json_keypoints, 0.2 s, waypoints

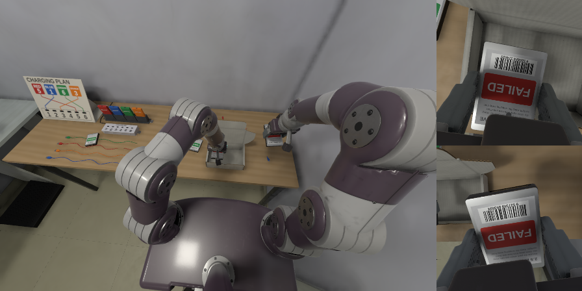R 430 -202 345, 35 4 -94, 13 -99 1, 69. L 463 46 126, 34 0 -94, -2 -100 -1, 69. Base. Camera 14 4 862, 55 5 -84, 9 -100 0
{"right": {"points": [388.2, -205.9, 457.3, 424.0, -157.3, 344.4, 436.0, -245.8, 345.4]}, "left": {"points": [422.5, 46.1, 239.1, 461.8, 1.8, 125.6, 464.0, 91.0, 126.6]}, "base": [0.0, 0.0, 0.000]}

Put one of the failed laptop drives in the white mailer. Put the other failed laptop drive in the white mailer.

{"right": {"points": [387.7, -205.6, 458.1, 424.1, -161.9, 345.2, 434.8, -240.6, 346.1]}, "left": {"points": [430.6, 37.0, 225.9, 471.3, -2.5, 113.0, 472.2, 77.0, 113.4]}, "base": [0.0, 0.0, -0.001]}
